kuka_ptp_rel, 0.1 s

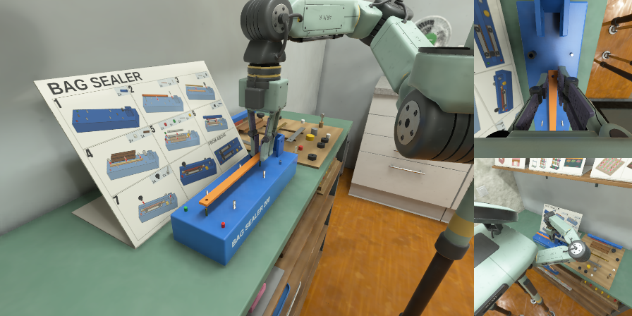R joints 72 113 -70 136 -60 87 158, 523 20 106, -1 0 -100, -100 0 1, 15. Torso joints 608. Base. Camera 323 460 323, 46 -77 -45, -86 -51 0

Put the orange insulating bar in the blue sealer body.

GRIP(0.3)
